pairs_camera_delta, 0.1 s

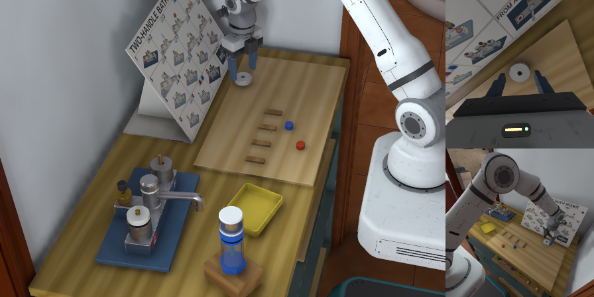R 56 -217 2054, 4 75 66, 74 -46 49, 62. Camera 1230, -3 -76 -65

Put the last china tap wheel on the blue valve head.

position x=+0 y=+15 z=+13
